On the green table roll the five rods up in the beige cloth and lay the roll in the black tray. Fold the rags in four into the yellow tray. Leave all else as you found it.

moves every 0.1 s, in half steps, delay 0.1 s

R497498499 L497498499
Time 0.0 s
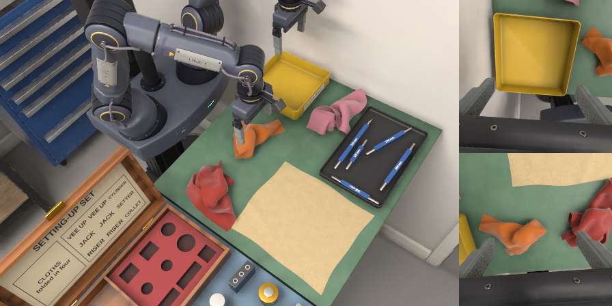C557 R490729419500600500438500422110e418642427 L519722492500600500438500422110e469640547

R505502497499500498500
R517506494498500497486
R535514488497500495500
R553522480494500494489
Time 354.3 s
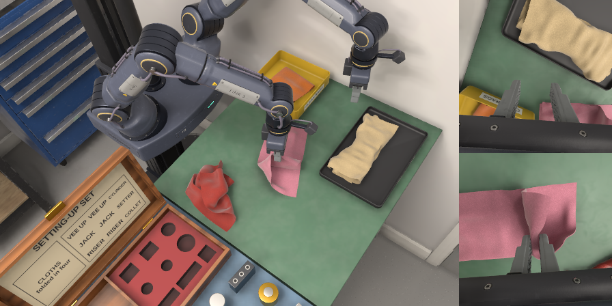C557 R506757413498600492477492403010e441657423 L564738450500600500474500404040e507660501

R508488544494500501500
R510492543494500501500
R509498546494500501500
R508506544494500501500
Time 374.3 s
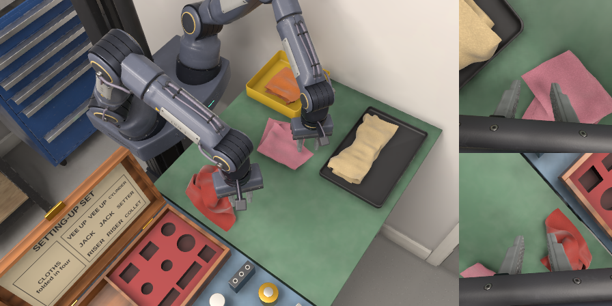C557 R480738367500600500402500480030e421649410 L528767424495600499401495486040e508668488

L500504500500466500500
L501506502502466499500
L499506503500466500500
L499504503500468500500
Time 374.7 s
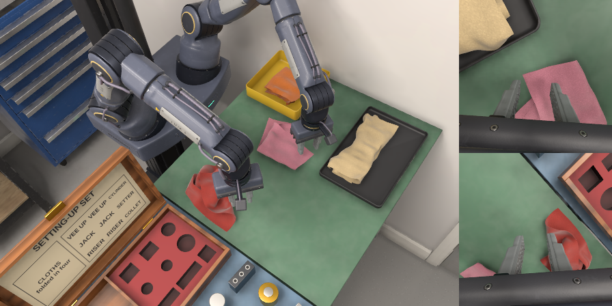C557 R480738367500600500402500480030e421649410 L529768424495600498407495463040e507668487

L499504503500468500500
L500504500500466500500
L501506502500468500500
L499506503500472500496
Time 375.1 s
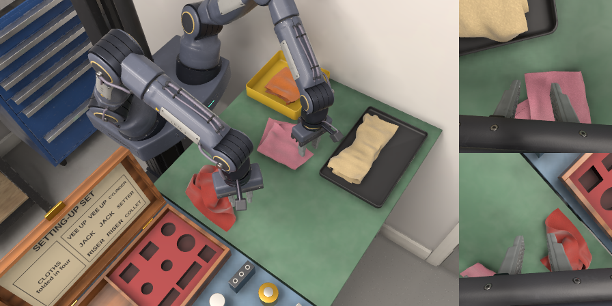C557 R480738367500600500402500480030e421649410 L529769424496600497418495442040e506667486

L499510503500478500500
L498510501500484500500
L498514501
L498516501
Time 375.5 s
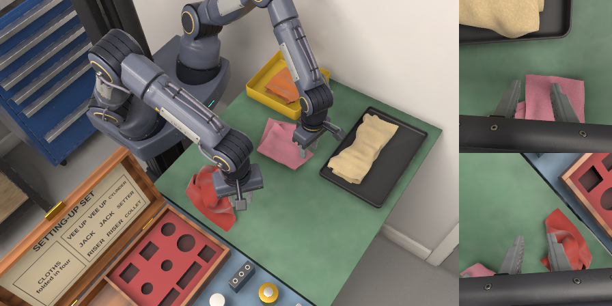C557 R480738367500600500402500480030e421649410 L529772424496600497428495431036e505668484

L499516503
L499516503
L499512503
L498508501
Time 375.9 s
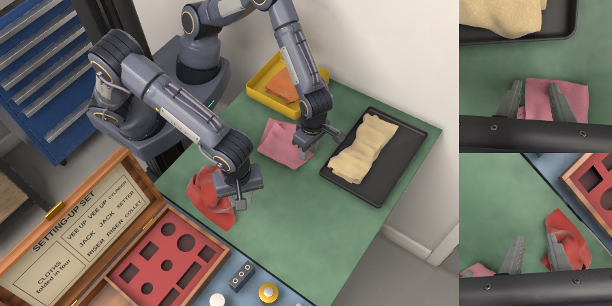C557 R480738367500600500402500480030e421649410 L529775424496600497428495431036e506669484

hold
hold
L498504501500500500496
hold
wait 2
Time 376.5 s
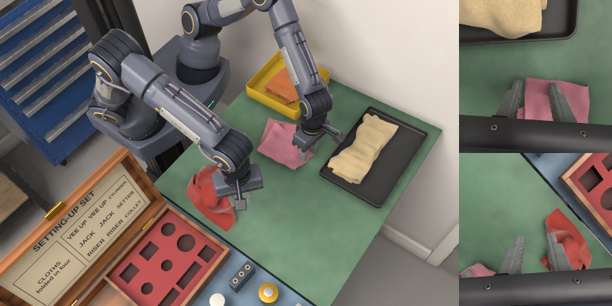C557 R480738367500600500402500480030e421649410 L529775424496600497428495431033e506669483

L498504501
L498504501500500500494
hold
hold
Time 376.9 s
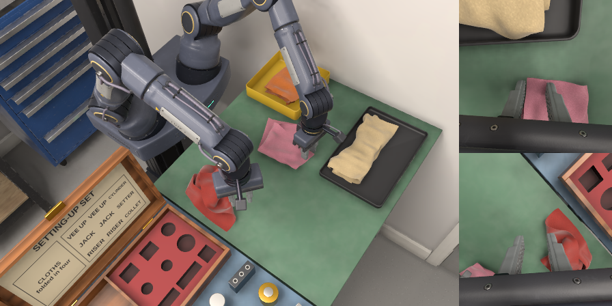C557 R480738368500600500402500480030e421649410 L529775424497600497428495431027e506669483

hold
L495504499498500501496
hold
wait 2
L495504499500502500495
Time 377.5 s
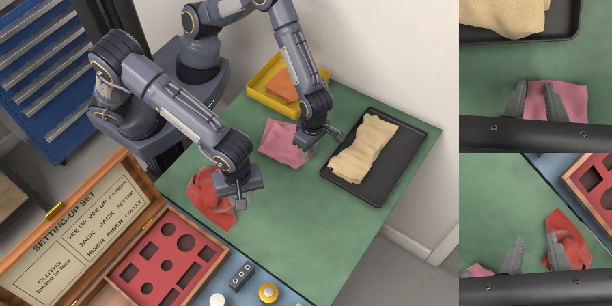C557 R480738367500600500402500480030e421649410 L529775424497600497428495431024e506669483

hold
hold
hold
L498504501498500501496
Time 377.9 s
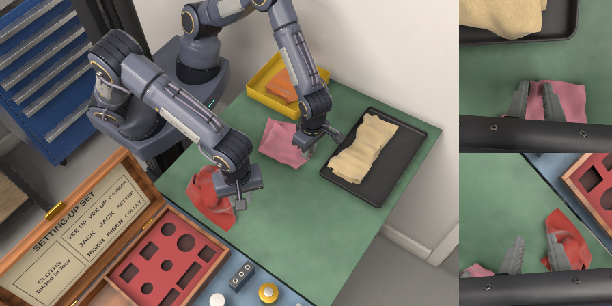C557 R480738367500600500402500480030e421649410 L529775424497600497428496431019e506669483

hold
hold
hold
L499504503502500499496
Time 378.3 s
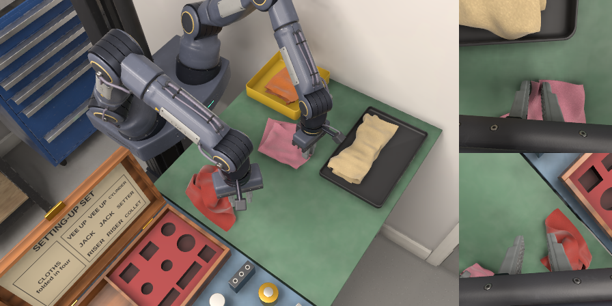C557 R480738367500600500402500480030e421649410 L529775424496600496428494431015e506669483

hold
hold
hold
L499504503500500500497
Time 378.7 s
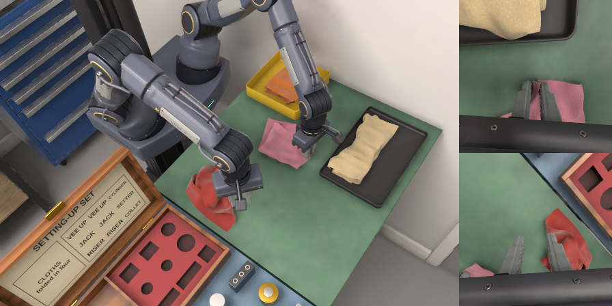C557 R480738367500600500402500480030e421649410 L529775424497600496428495431012e506669483

hold
hold
hold
L499504503500500500497
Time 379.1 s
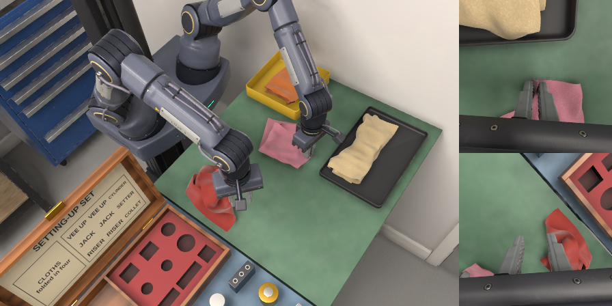C557 R480738367500600500402500480030e421649410 L529775424496600496428495431007e506669483

hold
L499504503502500499504
hold
L499504503500500500495
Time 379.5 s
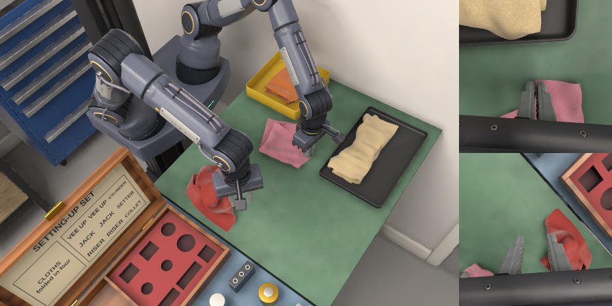C557 R480738367500600500402500480030e421649410 L529775424497600496428495431003e506669483

hold
hold
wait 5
L498500504502500499500
L498496504
